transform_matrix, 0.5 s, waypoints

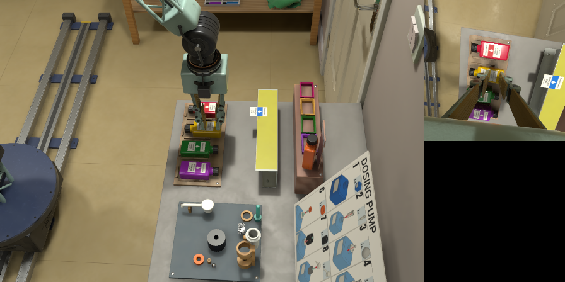R 927 -56 53, 0 0 -100, 100 0 0, 32. Camera 1080 -990 1204, -10 60 -80, 99 8 -6
matrix: -0.001 1.000 0.003 0.927 1.000 0.001 0.002 -0.056 0.002 0.003 -1.000 0.053; gripper: 0.032

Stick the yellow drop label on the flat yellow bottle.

matrix: -0.001 1.000 0.002 0.911 1.000 0.001 0.004 -0.060 0.004 0.002 -1.000 0.048
